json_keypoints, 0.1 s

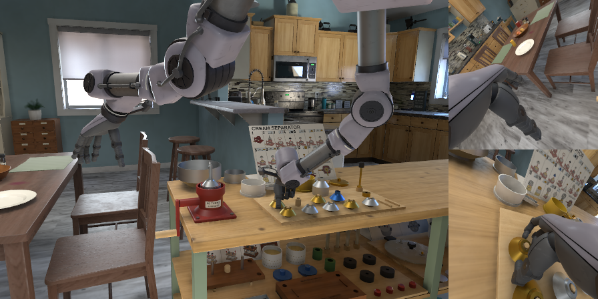R 288 -492 821, 6 2 -100, 25 -97 -1, 31, tips 16 15 110, 24 77 111, 5 44 72, -11 40 65, -27 37 59. L 641 -28 1046, 0 0 -100, -100 0 0, 96, tips 15 12 123, 26 -105 124, 5 -106 125, -16 -106 122, -40 -102 103. Base. Camera -34 564 1241, 45 -87 -19, -89 -46 0
{"right": {"points": [281.2, -494.6, 940.8, 282.1, -467.0, 821.2, 294.8, -516.3, 820.8], "thumb": [15.6, 14.5, 109.8], "index": [23.6, 77.1, 110.6], "middle": [5.0, 43.7, 71.8], "ring": [-11.3, 40.4, 65.3], "little": [-27.0, 37.4, 58.9]}, "left": {"points": [641.1, -27.8, 1165.9, 583.1, -27.9, 1045.9, 699.1, -27.9, 1045.9], "thumb": [15.0, 12.0, 123.1], "index": [25.9, -105.4, 124.4], "middle": [5.0, -106.2, 125.3], "ring": [-16.1, -106.3, 121.7], "little": [-39.7, -102.0, 103.2]}, "base": [0.0, 0.0, 0.000]}

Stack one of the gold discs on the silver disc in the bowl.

{"right": {"points": [280.8, -493.1, 938.1, 282.1, -466.8, 818.7, 294.0, -512.7, 818.1], "thumb": [15.5, 18.4, 109.4], "index": [23.7, 75.3, 110.2], "middle": [5.0, 43.6, 72.0], "ring": [-11.4, 40.3, 62.5], "little": [-27.0, 37.4, 57.2]}, "left": {"points": [641.2, -27.1, 1166.0, 583.2, -27.1, 1046.0, 699.2, -27.1, 1046.0]}, "base": [0.2, -0.1, 0.000]}
